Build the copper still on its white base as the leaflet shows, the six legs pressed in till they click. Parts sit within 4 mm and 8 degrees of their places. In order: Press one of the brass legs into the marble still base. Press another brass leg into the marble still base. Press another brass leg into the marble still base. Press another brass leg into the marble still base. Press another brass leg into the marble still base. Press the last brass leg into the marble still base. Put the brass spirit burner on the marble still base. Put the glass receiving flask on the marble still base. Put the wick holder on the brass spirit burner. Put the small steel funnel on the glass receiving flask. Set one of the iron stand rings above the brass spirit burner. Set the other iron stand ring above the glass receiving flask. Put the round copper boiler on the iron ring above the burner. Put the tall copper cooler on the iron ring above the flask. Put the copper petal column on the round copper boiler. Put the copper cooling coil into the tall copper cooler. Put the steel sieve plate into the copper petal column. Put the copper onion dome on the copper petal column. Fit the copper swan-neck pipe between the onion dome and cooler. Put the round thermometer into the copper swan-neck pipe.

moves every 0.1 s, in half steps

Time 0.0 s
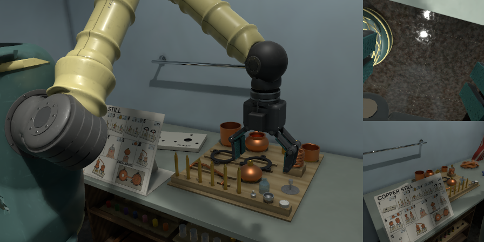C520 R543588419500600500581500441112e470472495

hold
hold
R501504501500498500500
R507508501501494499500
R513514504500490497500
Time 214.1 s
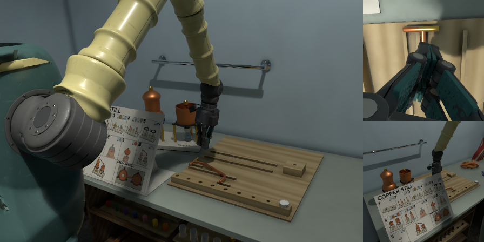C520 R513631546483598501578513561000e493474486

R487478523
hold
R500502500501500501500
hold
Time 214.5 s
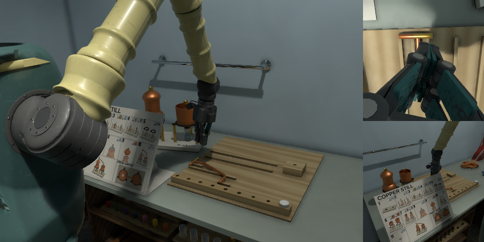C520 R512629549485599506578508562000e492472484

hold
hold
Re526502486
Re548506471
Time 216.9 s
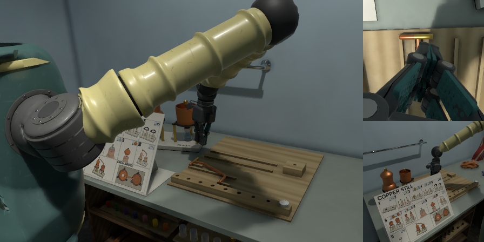C520 R511628549485599507578508562000e552511446

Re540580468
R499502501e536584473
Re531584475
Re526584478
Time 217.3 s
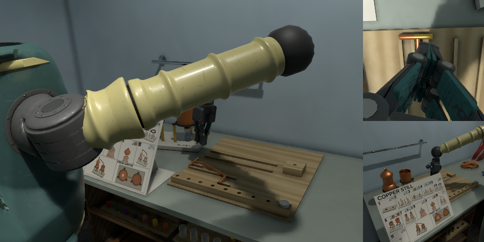C520 R511628549485599507578508562000e560529439

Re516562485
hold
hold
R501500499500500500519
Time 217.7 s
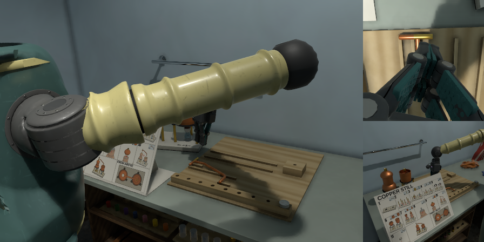C520 R511629549485599507578508562000e562537437

R512516487490500505500e503516500
R524534473481502509500e503526503
R534550463472504513500e503534506
R536554460468504514500e502538510
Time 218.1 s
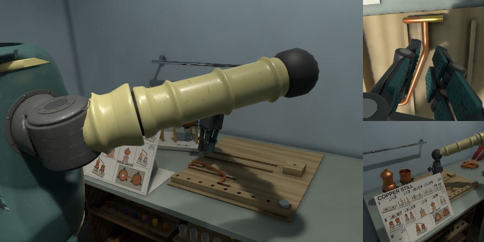C520 R517637542477597491578524558019e563542437

R528550469474502511500
R519542479482500508500
R508526488
R501508496497500500500
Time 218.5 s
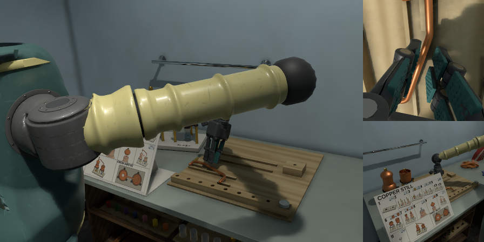C520 R521644538472594481577534554019e562547440

hold
hold
hold
hold
R496514496500502500500
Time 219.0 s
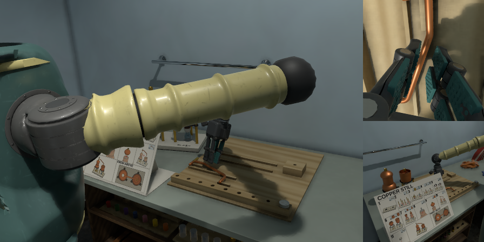C520 R521644538472594480577534554019e562547440

R491528492500504500500
R491530492
R493524493e501516499
R496514496
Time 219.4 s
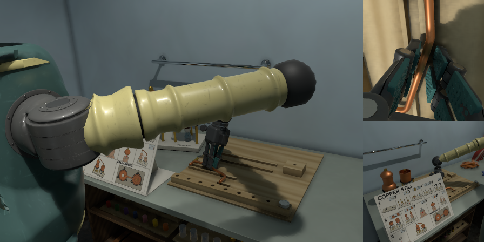C520 R519650537472594481578534553019e563550440

R499504499
hold
R500500500500500500481
hold
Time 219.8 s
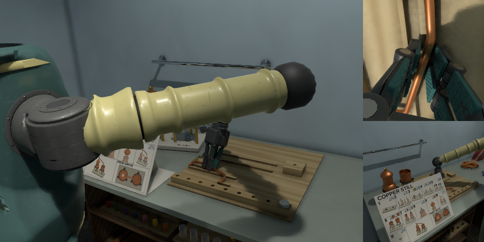C520 R519651537472594481578534553016e563550440

hold
hold
hold
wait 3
R496474504503500500500
